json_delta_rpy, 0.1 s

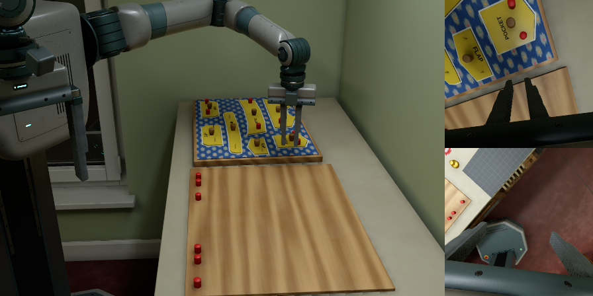R 432 -302 331, 0 0 -100, -38 -93 0, 128. L 471 535 77, 0 0 -100, 94 35 0, 24. Base. Camera 982 -707 677, -46 78 -42, 86 50 -2

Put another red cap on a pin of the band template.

{"left": {"position": {"x": 2.8, "y": -29.5, "z": 0.0}, "rotation": {"roll": -0.1, "pitch": -0.1, "yaw": -2.6}}}
